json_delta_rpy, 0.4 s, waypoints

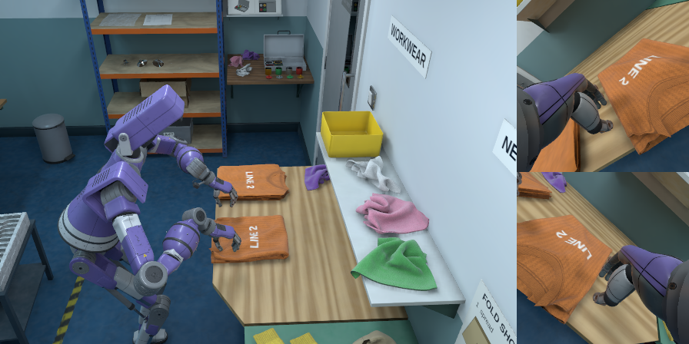R 436 -147 879, 8 1 -100, 98 17 8, 35, tips 15 22 124, 21 72 126, 4 72 125, -13 72 121. L 437 133 876, 9 -1 -100, -99 9 -9, 35, tips 15 -22 125, 21 -72 126, 4 -72 126, -12 -73 121. Base. Camera 444 -1488 2141, 7 83 -56, 100 -8 1

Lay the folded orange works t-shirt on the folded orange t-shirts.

{"right": {"position": {"x": 0.0, "y": -1.2, "z": -0.2}, "rotation": {"roll": 0.1, "pitch": 0.0, "yaw": 0.0}, "thumb": {"thumb_x": -0.1, "thumb_y": 0.0, "thumb_z": 0.0}, "index": {"index_x": 0.0, "index_y": 0.1, "index_z": 0.0}, "middle": {"middle_x": 0.0, "middle_y": -0.1, "middle_z": 0.0}, "ring": {"ring_x": 0.0, "ring_y": -0.4, "ring_z": 0.7}}, "left": {"position": {"x": 0.0, "y": -1.0, "z": 1.0}, "rotation": {"roll": 0.1, "pitch": 0.0, "yaw": 0.0}, "grip": 0.37, "thumb": {"thumb_x": 0.1, "thumb_y": 0.3, "thumb_z": 0.0}, "index": {"index_x": 0.0, "index_y": -0.2, "index_z": 0.0}, "middle": {"middle_x": 0.0, "middle_y": -0.2, "middle_z": 0.1}, "ring": {"ring_x": 0.0, "ring_y": 0.6, "ring_z": -0.1}}, "base": {"forward": -7.3, "left": -40.0, "turn_left": 4.9}}
